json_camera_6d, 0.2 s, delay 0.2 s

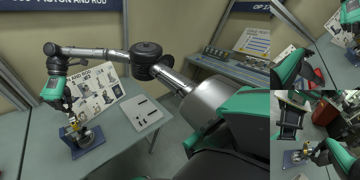R -281 76 415, -1 76 65, -6 65 -76, 1, tips 16 36 124, 16 58 125, 7 45 63, -10 43 56, -22 42 51. L -441 138 236, -2 76 65, 54 55 -63, 96, tips 15 12 123, 21 -106 124, 4 -106 125, -13 -107 122, -28 -104 102. Base. Camera 580, 2 -76 -65
{"right": {"position": [-0.281, 0.076, 0.415], "rotation": [0.998, 0.047, -0.041, -0.062, 0.649, -0.758], "gripper": 0.001, "thumb": [0.016, 0.036, 0.124], "index": [0.016, 0.058, 0.125], "middle": [0.007, 0.045, 0.063], "ring": [-0.010, 0.043, 0.056], "little": [-0.022, 0.042, 0.051]}, "left": {"position": [-0.441, 0.138, 0.236], "rotation": [0.840, -0.338, 0.425, 0.543, 0.552, -0.633], "gripper": 0.096, "thumb": [0.015, 0.012, 0.123], "index": [0.021, -0.106, 0.124], "middle": [0.004, -0.106, 0.125], "ring": [-0.013, -0.107, 0.122], "little": [-0.028, -0.104, 0.102]}, "base": [0.000, 0.000, 0.000]}

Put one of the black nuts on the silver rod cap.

{"right": {"position": [-0.281, 0.083, 0.422], "rotation": [0.998, 0.046, -0.041, -0.061, 0.650, -0.758], "gripper": 0.000, "thumb": [0.018, 0.053, 0.118], "index": [0.019, 0.041, 0.119], "middle": [0.007, 0.045, 0.063], "ring": [-0.011, 0.042, 0.056], "little": [-0.021, 0.041, 0.052]}, "left": {"position": [-0.441, 0.138, 0.236], "rotation": [0.840, -0.338, 0.425, 0.543, 0.552, -0.633], "gripper": 0.096, "thumb": [0.015, 0.012, 0.123], "index": [0.021, -0.106, 0.124], "middle": [0.004, -0.106, 0.125], "ring": [-0.013, -0.107, 0.122], "little": [-0.028, -0.104, 0.102]}, "base": [0.000, 0.000, 0.000]}
